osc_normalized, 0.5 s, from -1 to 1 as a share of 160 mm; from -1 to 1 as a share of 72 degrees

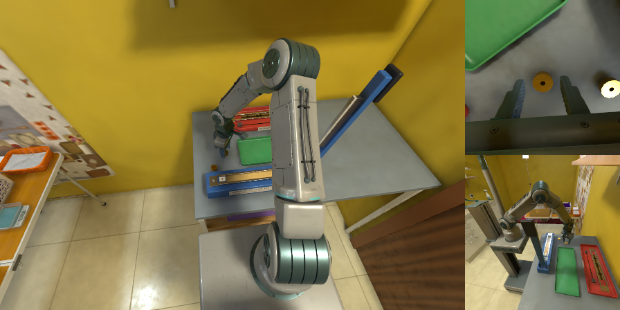R 551 94 28, 0 0 -100, -88 48 0, 46. Base. Head -8 54. Camera -4 140 760, 58 -8 -81, -14 -99 0

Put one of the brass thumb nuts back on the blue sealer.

[0.001, 0.001, -0.030, 0.000, 0.000, 0.000, 0.16, 0.000, 0.000, 0.000, 0.000, 0.000]
